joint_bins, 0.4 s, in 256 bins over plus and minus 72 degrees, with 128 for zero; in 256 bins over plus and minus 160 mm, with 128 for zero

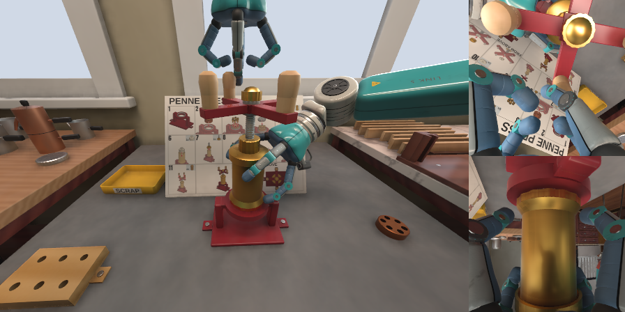R joints 64 42 -74 88 -51 53 57, 413 -29 137, -31 76 -57, -81 10 58, 92, tips 0 -53 123, 53 0 123, 0 53 123, -53 0 123. L joints 100 22 -70 72 -82 96 -114, 476 -8 301, 0 0 -100, -100 8 0, 6, tips 0 0 123, 19 0 91, 0 -19 91, -19 0 91. Torso joints 448. Base. Head 0 28. Camera 168 0 309, 88 0 -47, 0 -100 0

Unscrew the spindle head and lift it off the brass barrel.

128 128 128 128 128 128 128 184 128 128 128 128 128 128 128 128 128 128 128 128 123 148 132 175 133 127 155 10 128 128 128 128 128 128 128 128 128 128 128 128 128 128 128 128 128 128
